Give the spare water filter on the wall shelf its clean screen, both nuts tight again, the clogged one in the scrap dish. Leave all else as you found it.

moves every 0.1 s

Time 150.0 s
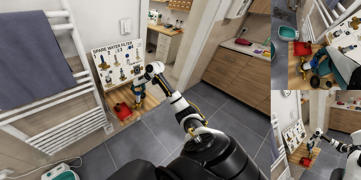C544 R508633384501600499401501516024t514528624i524567625m506567625r490540562l479539556e565608315 E465543

R499498499501556500500m500494498r500500497l500500498
R499498499501556500500
R498498499501556500500r500501497l500501498
R499498499501556500500
R499498500500556500500
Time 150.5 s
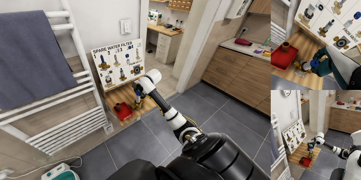C544 R507633384499600499456500590024t514527624i524566625m506567625r490540558l479540553e558621303 E465543

R499498500500557499500t503513497r500501498l500501498
R499498500500557499500
R499498499500558498500
R499498499499558498500m500496499r499502499l500501499
R499498499499557498500
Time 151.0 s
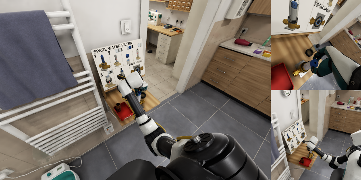C544 R508633384498600500550501586024t514527624i524566625m506566625r490542556l478541551e524625300 E465543

R499498499500549499500t502509498i499497499m500497499r500501500
R500497499500532499500t501502500i500499500m500499500r501499500l500499500
Rt501498500i500502500m500501500
R500498499499495499500t501496500i500504500m500503500r500499500
R499498498499479499500t501494500i500507500m500507500r500499501l501500501
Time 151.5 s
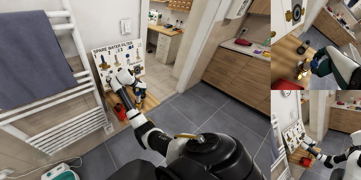C544 R508633384499600500582501557029t514524625i524568625m506568625r491541556l478541551e516621304 E465543

R500498498500463500500t501493500i500507500m500509500r500499502l501498503
R500498498500451500500t500496500m500505500r500499506l501499505
R500498498500446500500r499499504
R500498499500445500500l500500502
R500498499500445500500r499501504l500500503
